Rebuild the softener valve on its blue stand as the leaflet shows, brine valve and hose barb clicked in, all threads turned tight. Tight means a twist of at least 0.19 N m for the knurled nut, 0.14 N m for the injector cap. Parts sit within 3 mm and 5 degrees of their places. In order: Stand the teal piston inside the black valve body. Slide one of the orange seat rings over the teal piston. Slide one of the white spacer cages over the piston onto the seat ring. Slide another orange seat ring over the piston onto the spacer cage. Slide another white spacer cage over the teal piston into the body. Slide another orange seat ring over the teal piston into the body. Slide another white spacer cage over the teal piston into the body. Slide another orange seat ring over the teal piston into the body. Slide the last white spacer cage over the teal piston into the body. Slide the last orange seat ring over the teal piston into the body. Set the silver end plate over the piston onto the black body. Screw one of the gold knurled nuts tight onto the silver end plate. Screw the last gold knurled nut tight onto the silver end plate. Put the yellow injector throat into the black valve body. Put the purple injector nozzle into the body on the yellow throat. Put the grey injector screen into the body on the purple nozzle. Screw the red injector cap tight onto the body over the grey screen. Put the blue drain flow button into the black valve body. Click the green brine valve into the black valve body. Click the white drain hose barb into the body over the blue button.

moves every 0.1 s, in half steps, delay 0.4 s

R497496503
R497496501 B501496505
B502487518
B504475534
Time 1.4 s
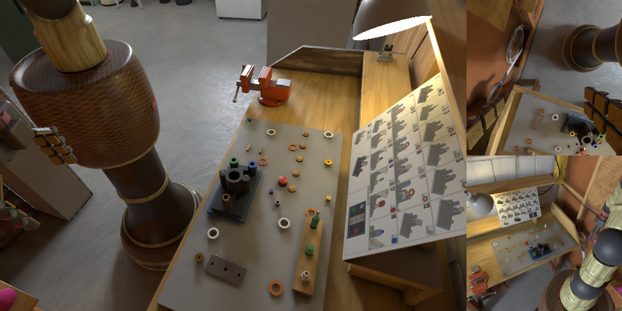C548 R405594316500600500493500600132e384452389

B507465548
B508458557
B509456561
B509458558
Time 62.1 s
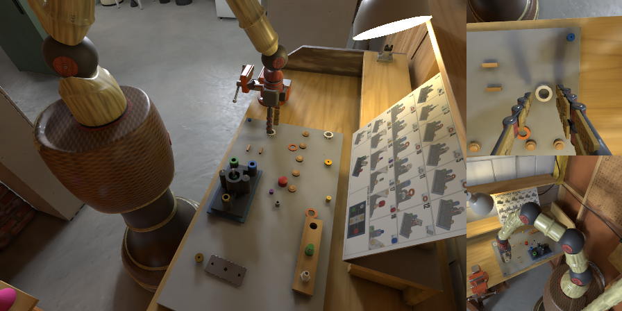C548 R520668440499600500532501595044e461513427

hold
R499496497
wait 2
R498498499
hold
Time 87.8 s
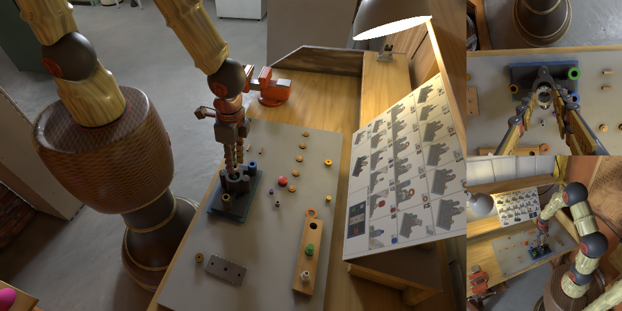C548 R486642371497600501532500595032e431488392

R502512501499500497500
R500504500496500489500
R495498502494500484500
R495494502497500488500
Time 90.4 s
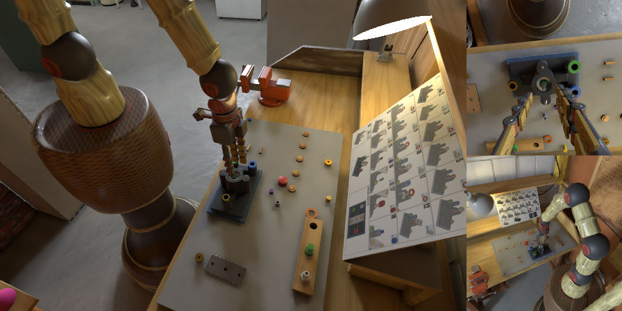C548 R489643370505600498540500592043e429488392

R584544466500556500500
R584544466500556500500
R586542467501554498500
R587542465501554498500
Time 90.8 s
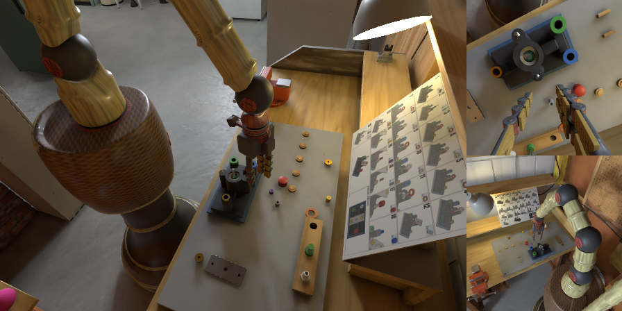C548 R504649364502600498565500576043e443497387

R584538466501552498500
R579532468501548498500
R562520477500538496500
R544512484500526496500
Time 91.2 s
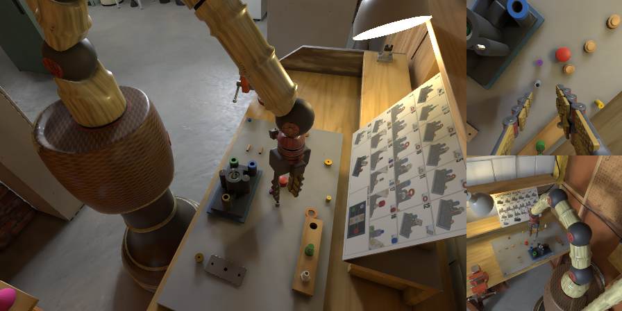C548 R526661355499600499593501538043e458512382

R521502492499514497500
hold
hold
R499494502
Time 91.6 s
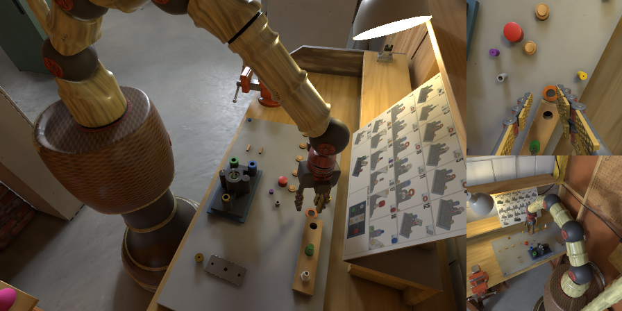C548 R542668349499600500600501506044e469527377

hold
R500506500
R500524500
R497532501
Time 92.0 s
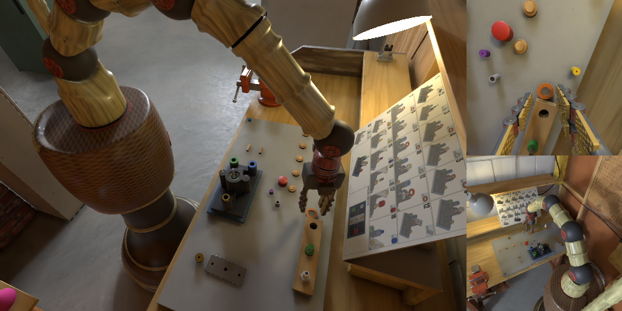C548 R544668348499600500600501502044e470529377

R497528501
R497516501
hold
hold
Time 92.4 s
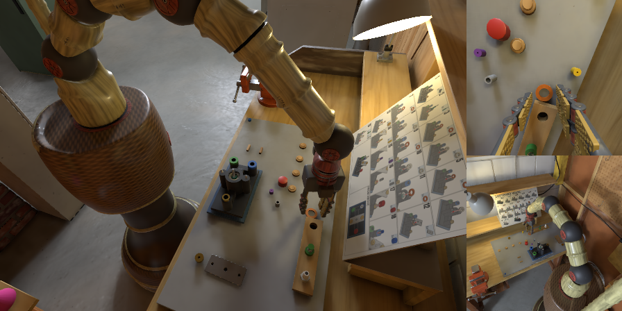C548 R544671348500600500600500502044e471531376

hold
R497500501500500500486
hold
hold
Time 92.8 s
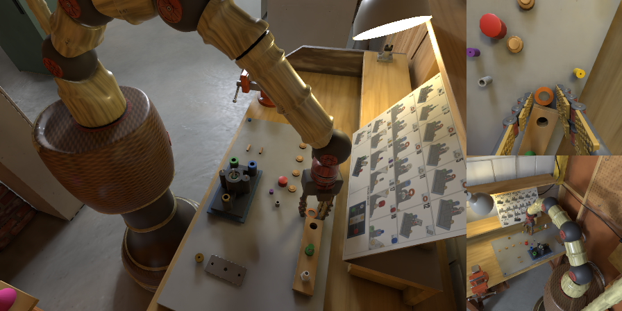C548 R544675348500600500600500502043e472534376

hold
hold
hold
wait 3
R495500502500500500495
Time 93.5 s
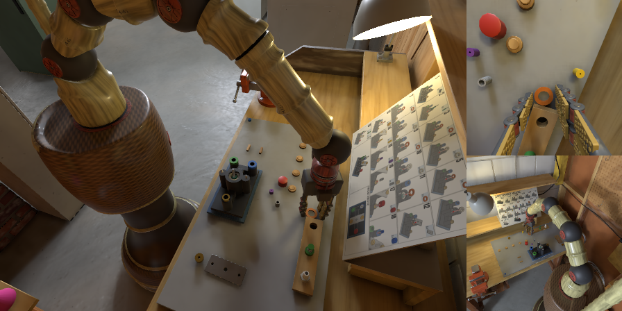C548 R544675348500600500600500502041e472534376

hold
hold
hold
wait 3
R490488509500496500500
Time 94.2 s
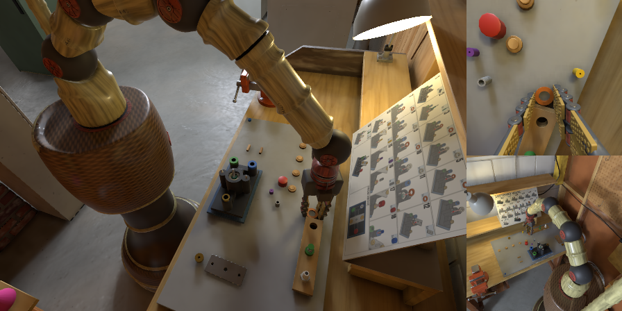C548 R544675348500600500600500502033e472534376

R484474517500488500500
R472454529500476500500
R454440541500464500500
R442430545500456500500
R434428543501452503500
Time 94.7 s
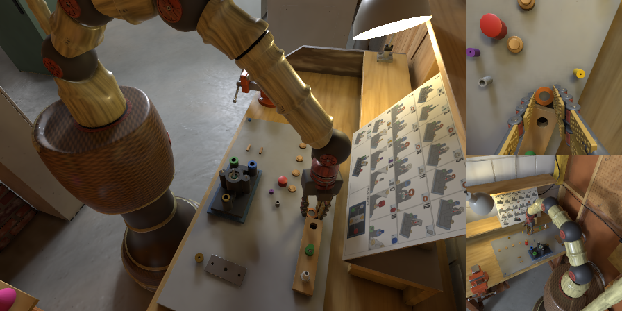C548 R544675349500600500600500503033e471534376

R427428538501450503500
R420432533501450503500
R415436527501450503500
R409442524501448503500
